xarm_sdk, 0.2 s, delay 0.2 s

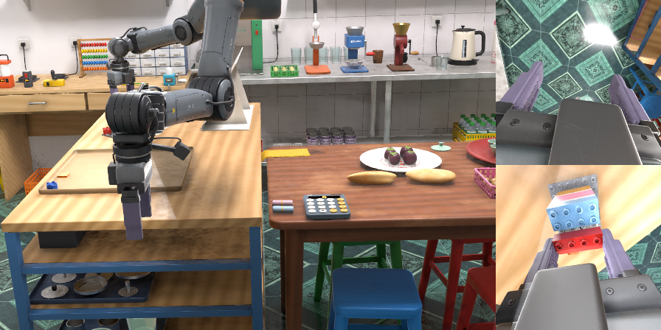R 492 -578 986, 0 0 -100, 66 75 0, 63. L 203 737 1051, 0 0 -100, 0 -100 0, 94. Base. Camera -27 1858 1527, 2 -95 -31, -100 -1 -3
right.set_servo_cartesian([492.1, -578.3, 985.7, 179.8, -0.1, 138.7])
right.set_gripper_position(566)
left.set_servo_cartesian([203.2, 737.0, 1050.7, -180.0, 0.0, 0.0])
left.set_gripper_position(850)
base.move(0.0, 0.0, 0.0)

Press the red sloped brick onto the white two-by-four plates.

right.set_servo_cartesian([490.7, -576.8, 971.9, 180.2, -0.6, 139.2])
right.set_gripper_position(480)
left.set_servo_cartesian([203.2, 736.6, 1050.8, -180.0, 0.0, 0.0])
